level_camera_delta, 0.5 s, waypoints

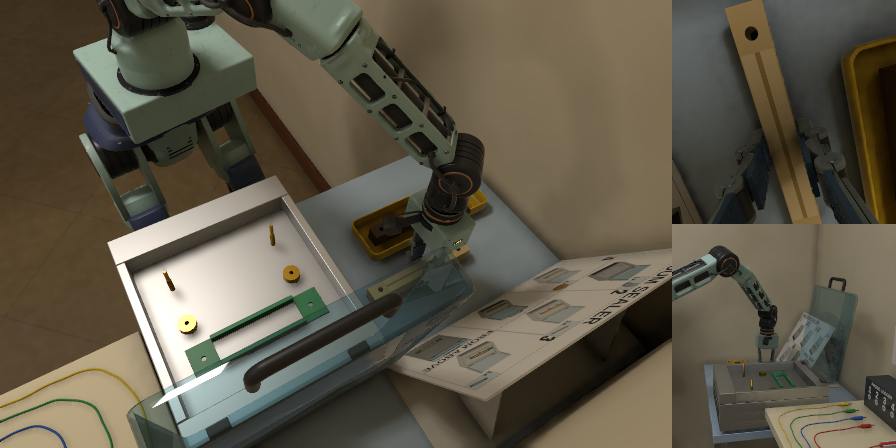R 186 774 462, 0 100 1, -51 -1 86, 25. Base. Camera 805, 3 81 58, 100 -4 0

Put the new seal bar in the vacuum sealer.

R500400500500501499475 B500500500
